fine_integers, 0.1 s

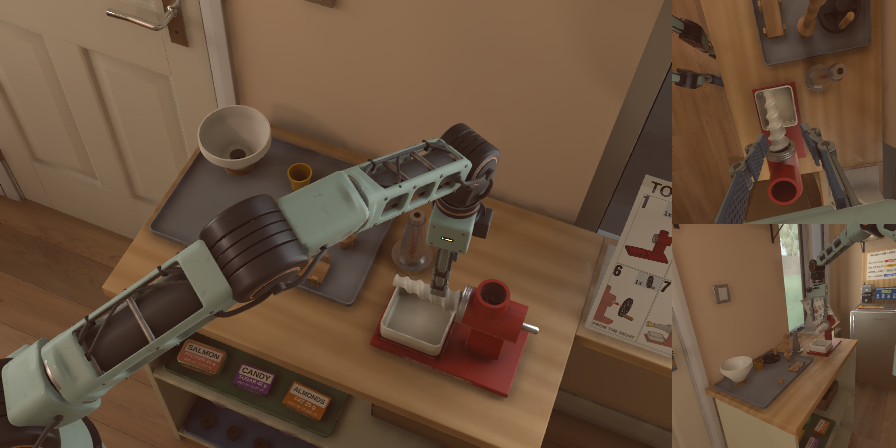R 662 -116 199, 0 0 -100, 87 50 0, 58. Base. Camera 73 -529 1346, 37 43 -83, 75 -66 0
66200,-11567,19882,15730,27140,-34,5813,0,0,0

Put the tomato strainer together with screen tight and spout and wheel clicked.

68314,-7446,21066,13841,28140,-24,5814,1,7,0
